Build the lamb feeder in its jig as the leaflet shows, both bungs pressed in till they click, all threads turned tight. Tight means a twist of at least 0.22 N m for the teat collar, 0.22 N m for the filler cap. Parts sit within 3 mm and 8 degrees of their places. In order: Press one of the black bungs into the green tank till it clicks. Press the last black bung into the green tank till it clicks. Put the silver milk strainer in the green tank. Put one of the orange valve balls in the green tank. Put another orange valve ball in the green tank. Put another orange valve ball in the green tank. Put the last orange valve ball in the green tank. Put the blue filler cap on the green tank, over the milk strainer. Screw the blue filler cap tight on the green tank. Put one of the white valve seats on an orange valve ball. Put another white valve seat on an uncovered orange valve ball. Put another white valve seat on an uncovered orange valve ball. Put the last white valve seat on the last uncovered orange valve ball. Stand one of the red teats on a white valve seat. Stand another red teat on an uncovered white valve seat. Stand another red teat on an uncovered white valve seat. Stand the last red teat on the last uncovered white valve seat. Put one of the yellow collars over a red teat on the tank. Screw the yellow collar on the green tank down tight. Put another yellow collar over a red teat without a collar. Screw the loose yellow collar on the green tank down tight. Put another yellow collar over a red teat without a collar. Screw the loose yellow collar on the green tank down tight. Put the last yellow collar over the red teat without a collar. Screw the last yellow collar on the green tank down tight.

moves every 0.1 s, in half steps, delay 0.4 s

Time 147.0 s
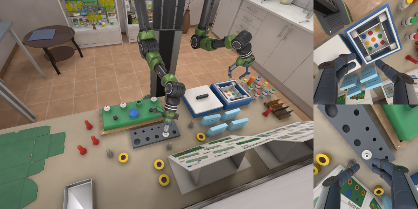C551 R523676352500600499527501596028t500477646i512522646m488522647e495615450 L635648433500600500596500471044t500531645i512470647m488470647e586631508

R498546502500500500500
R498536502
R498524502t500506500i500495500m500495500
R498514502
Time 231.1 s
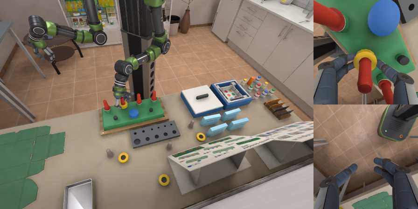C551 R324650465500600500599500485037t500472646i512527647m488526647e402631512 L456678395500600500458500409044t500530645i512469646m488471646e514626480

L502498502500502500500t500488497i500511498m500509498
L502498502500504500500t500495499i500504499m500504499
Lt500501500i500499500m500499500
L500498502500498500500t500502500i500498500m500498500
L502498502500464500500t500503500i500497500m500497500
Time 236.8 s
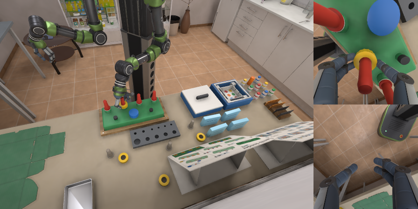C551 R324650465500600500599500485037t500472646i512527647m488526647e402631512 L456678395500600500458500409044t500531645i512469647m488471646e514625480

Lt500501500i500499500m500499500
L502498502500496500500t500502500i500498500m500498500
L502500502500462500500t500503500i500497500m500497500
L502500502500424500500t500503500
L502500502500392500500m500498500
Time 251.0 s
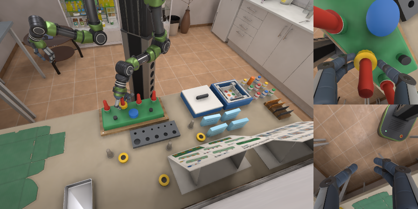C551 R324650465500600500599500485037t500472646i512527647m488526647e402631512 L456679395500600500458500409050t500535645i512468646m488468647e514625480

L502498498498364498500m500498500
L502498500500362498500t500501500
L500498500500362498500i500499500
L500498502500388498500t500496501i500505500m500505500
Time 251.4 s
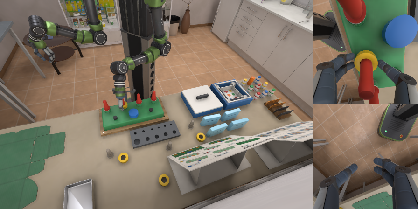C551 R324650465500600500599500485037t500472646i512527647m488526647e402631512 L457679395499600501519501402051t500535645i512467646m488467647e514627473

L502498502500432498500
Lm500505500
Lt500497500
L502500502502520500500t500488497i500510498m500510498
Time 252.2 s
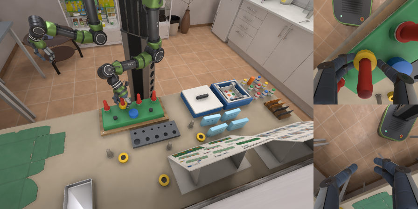C551 R324650465500600500599500485037t500472646i512527647m488526647e402631512 L456679395500600499587500451045t500531645i512469646m488469647e504630463

L500498502498634500500t500484496i500515497m500514497
L500498502498632500500t500485496i500514497
L500498502498630502500i500513497m500513497
L500496500496610503500t500485496
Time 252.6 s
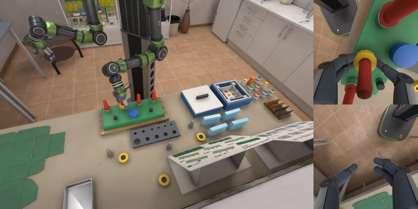C551 R324650465500600500599500485037t500472646i512527647m488526647e402631512 L456679395500600501543501410043t500530645i512470646m488470647e511628470

L500496500496572503500i500512497m500512497
hold
hold
L502496500498504502500
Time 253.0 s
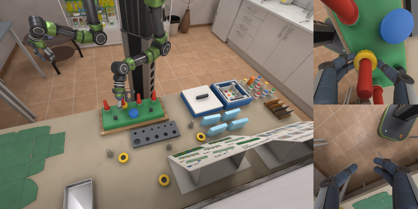C551 R324650465500600500599500485037t500472646i512527647m488526647e402631512 L456679395501600501472502404043t500531645i512470646m488470647e515626478

hold
hold
hold
hold
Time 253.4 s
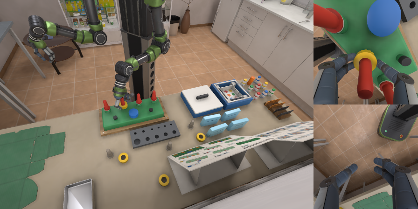C551 R324650465500600500599500485037t500472646i512527647m488526647e402631512 L456679395500600500458500409043t500531645i512470646m488470647e514626480

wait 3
L500494502
hold
hold
L502494502500502500500t500488498i500510498m500510498
L502494502500504500500t500496499i500504499m500504499
Lt500501500i500499500m500499500
L500496502500496500500t500502500i500498500m500498500
L502496502500462500500t500502500i500497500m500497500
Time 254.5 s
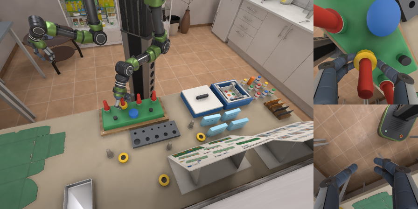C551 R324650465500600500599500485037t500472646i512527647m488526647e402631512 L456679395500600500458500409044t500531645i512470646m488470647e514625480

L503498504500424500500t500502500i500497500m500497500
L502500502500392500500t500502500
L502500500498374500500
L502500500498366498500
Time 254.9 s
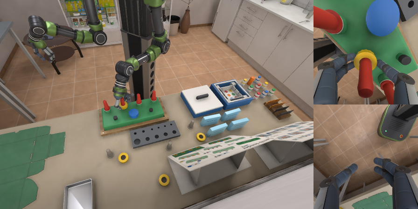C551 R324650465500600500599500485037t500472646i512527647m488526647e402631512 L456679395500600500458500409048t500533645i512468647m488468647e514626480

L502498500498364498500
L500498500500362498500m500499500
L500498502500366498500t500498500i500502500m500503500
L500498502500400498500t500495500i500505500m500505500
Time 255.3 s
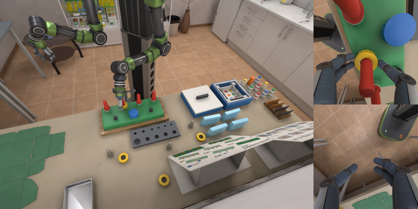C551 R324650465500600500599500485037t500472646i512527647m488526647e402631512 L457679395499600501515501401053t500536645i512466647m488466647e513627473

hold
Lt500495500i500504500m500504500
L503500504502498500500t500493499i500505499m500506499
L502500502502532500500t500484496i500512497m500513497
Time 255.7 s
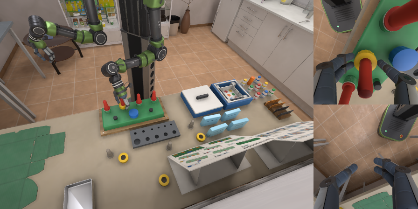C551 R324650465500600500599500485037t500472646i512527647m488526647e402631512 L456679395499600499580500439051t500535645i512466647m488467647e505630464

L502502502502572500500t500478493i500517496m500518495
L500502502500606500500t500480494i500515496m500516496
L500502502500624500500i500515496m500517496
L500500502500630500500t500482495m500516496
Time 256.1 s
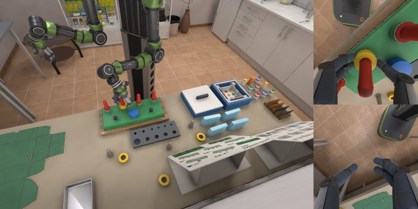C551 R324650465500600500599500485037t500472646i512527647m488526647e402631512 L457679395500600499587499452046t500532645i512469647m488469647e504630463

L500500502498628500500t500483496i500514497m500515497
L500500502498598502500i500513497
Lt500484496m500514497
L500500502498524502500
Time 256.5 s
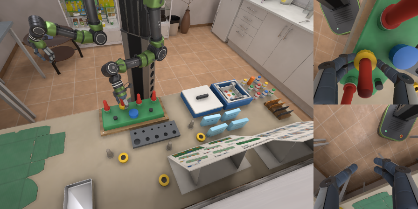C551 R324650465500600500599500485037t500472646i512527647m488526647e402631512 L456679395500600501548500412043t500531645i512470646m488470646e511628470

hold
Li500513497
hold
L500500502500504500500t500490498i500508499m500508499
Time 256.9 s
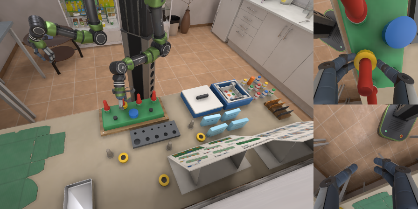C551 R324650465500600500599500485037t500472646i512527647m488526647e402631512 L456679395500600500500500400044t500531645i512470646m488470647e515627476

L500498502500506500500t500498500i500501500m500501500
L500498502500508500500t500501500i500499500m500499500
Lt500502500i500498500m500498500
L502498502t500503500i500497500m500497500
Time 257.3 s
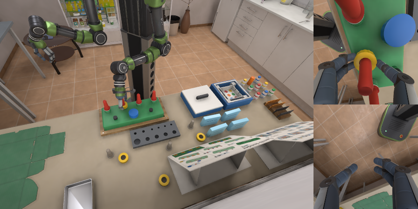C551 R324650465500600500599500485037t500472646i512527647m488526647e402631512 L456679395500600500499500400044t500531645i512470646m488470647e515627476

hold
L502498502500490500500
L502498502500468500500m500498500
L502500502500444500500t500501500i500499500
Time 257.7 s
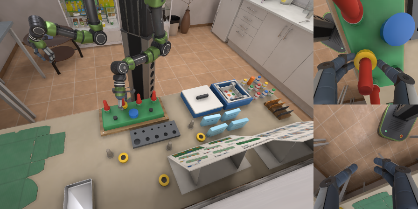C551 R324650465500600500599500485037t500472646i512527647m488526647e402631512 L456679395500600500496500400049t500534645i512468647m488468647e515626476

L502500502500428500500
L500498500498432500500t500495500i500505500m500505500
L500498500t500495500
Li500505500m500505500
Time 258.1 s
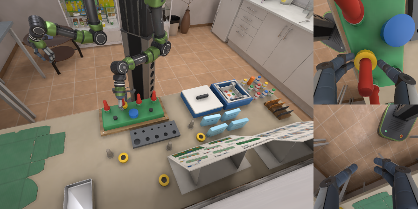C551 R324650465500600500599500485037t500472646i512527647m488526647e402631512 L456679395500600500505500400052t500535645i512466647m488466647e515627475

Li500502500m500502500
L502500502500508498500t500488497i500509498m500509498
L502500502500528500500t500479494i500516496m500516496
L500502502500540500500t500478493i500517495m500518495
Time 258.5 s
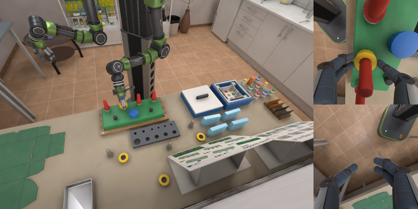C551 R324650465500600500599500485037t500472646i512527647m488526647e402631512 L456679395499600499537500407047t500533645i512469647m488468647e512628471

L500500502500534500500i500518496
Lt500480494m500516496
Lt500481495i500517496m500515497
Lt500482495i500516496m500514497
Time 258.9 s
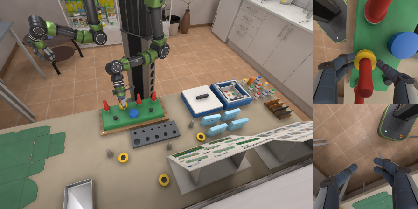C551 R324650465500600500599500485037t500472646i512527647m488526647e402631512 L456679395500600500531500405044t500531645i512469646m488469646e513628472

hold
Lm500513497
Lt500483495
L502500502
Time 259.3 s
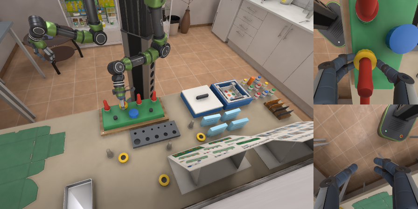C551 R324650465500600500599500485037t500472646i512527647m488526647e402631512 L456679395500600500520500402044t500531645i512469646m488471646e514627473

L503502504
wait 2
Lt500485496i500513497m500511498
Lt500494499i500505499m500504499
Lt500501500i500499500m500499500
Lt500502500i500498500m500498500
L502500502t500503500i500497500m500497500
L502500502500502500500t500503500i500496500m500496500
Lt500506500i500495500m500494500
Lt500504500
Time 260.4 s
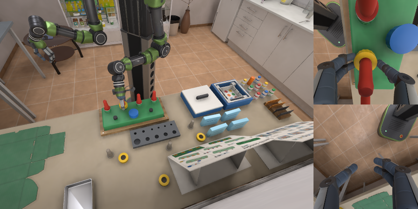C551 R324650465500600500599500485037t500472646i512527647m488526647e402631512 L456679395500600500520500402047t500533645i512468646m488469646e514627473

Li500497500
Lt500501501
hold
hold
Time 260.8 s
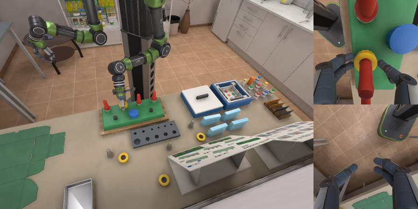C551 R324650465500600500599500485037t500472646i512527647m488526647e402631512 L457679395500600500519500402057t500538645i512464646m488464646e514627473

L500472500
L500442500m500499501
L500406500
L502386498t500501500i500498501m500498501
L504380479m500499500
L505390452500498500500i500499500
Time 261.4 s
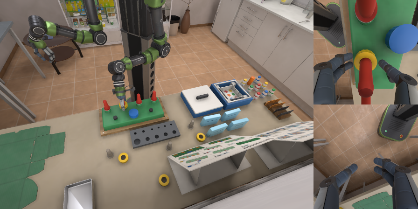C551 R324650465500600500599500485037t500472646i512527647m488526647e402631512 L456676395500600500519500402060t500539646i512462646m488463646e514627473

L511428415t500501500
L514468386
L516506367
L517528361
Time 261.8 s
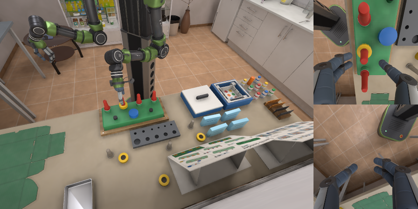C551 R324650465500600500599500485037t500472646i512527647m488526647e402631512 L457657392500600500519500402062t500540646i512461647m488461647e509629469

L517542361
L518546363
L516550365
L516550365498498500500
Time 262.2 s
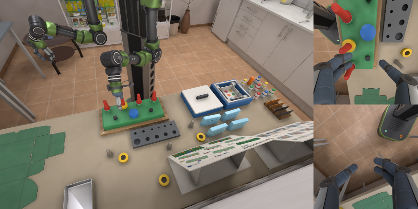C551 R324650465500600500599500485037t500472646i512527647m488526647e402631512 L459655372500600500520501402062t500540646i512461647m488461647e497631457

L516550365
L516550365
L513550374
L512552386
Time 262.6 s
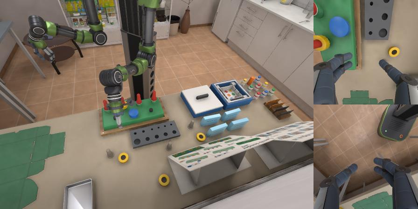C551 R324650465500600500599500485037t500472646i512527647m488526647e402631512 L461663349500600501520501402062t500540646i512461646m488461647e491630442

L510552409
L508550433
L503542463
L501534484
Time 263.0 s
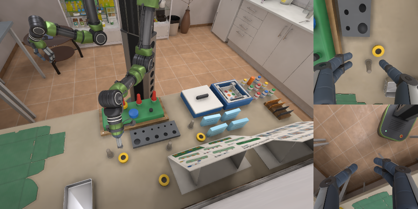C551 R324650465500600500599500485037t500472646i512527647m488526647e402631512 L464671327500600501521501402062t500540646i512461646m488461647e487625426

hold
L500510502
hold
hold
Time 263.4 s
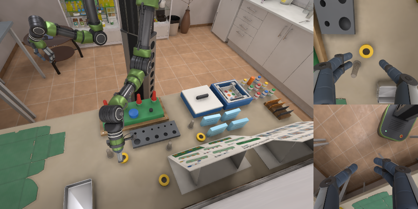C551 R325650465500600500599500485037t500472646i512527647m488526647e402631512 L465679318500600501521501402062t500540646i512461646m488461647e485622418

hold
hold
hold
L500520502
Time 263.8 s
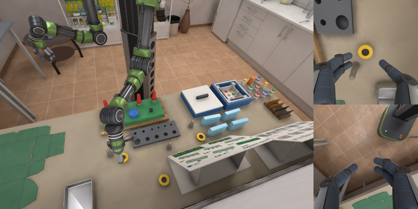C551 R324650465500600500599500485037t500472646i512527647m488526647e402631512 L465680318500600500521500402062t500540646i512461646m488461647e486622418

L502542502
L502560502
L502564502
L500560502498498500500
L500552502
L500540502
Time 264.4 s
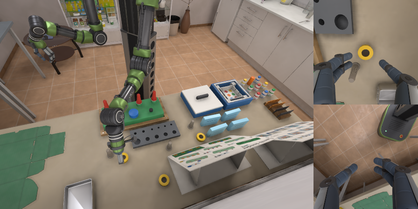C551 R324650465500600500599500485037t500472646i512527647m488526647e402631512 L465684318500600500521500402062t500540646i512461646m488461647e485622418

L500530502t500496500i500504500m500504500
L500518502t500495500i500505500m500505500
Lt500495500i500505500m500505500
L500502502t500495500i500505500m500505500
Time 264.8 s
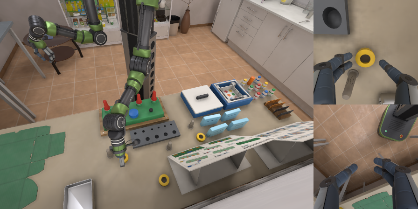C551 R324650465500600500599500485037t500472646i512527647m488526647e402631512 L465694318500600500522500402062t500540646i512461646m488461647e485622417

Lt500495500i500505500m500505500
Lt500495500i500505500m500505500
Lt500495500i500505500m500505500
Lt500498500i500501500m500501500
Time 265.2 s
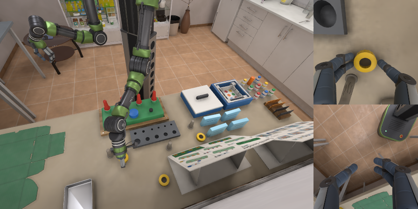C551 R324650465500600500599500485037t500472646i512527647m488526647e402631512 L465698318500600500522500402053t500536646i512465647m488465647e485621416

Lt500493498i500504499m500505499
Lt500487496i500509498m500510497
Lt500484495i500512497m500513497
hold
Li500513497m500514497
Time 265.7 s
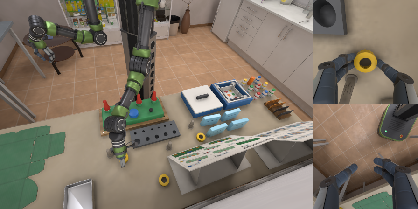C551 R324650465500600500599500485037t500472646i512527647m488526647e402631512 L465698318500600499522499402047t500533646i512469647m488468647e485621417

hold
hold
L500498500
hold
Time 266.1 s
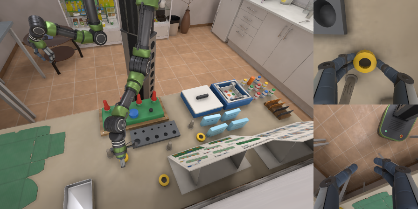C551 R324650465500600500599500485037t500472646i512527647m488526647e402631512 L465698318500600499522500402044t500530645i512469646m488469647e485621417

hold
L500498502
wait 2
L499480504
L498460511
L492436524500498500500
L485422541500496500500
L474408560
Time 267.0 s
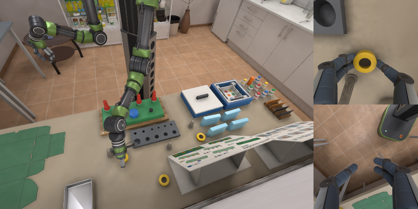C551 R324650465500600500599500485037t500472646i512527647m488526647e402631512 L465697318500600499522500402044t500530645i512469646m488469647e485621416

L467400573502494500500
L463396584502494500500
L461394588502492500500
L460396591
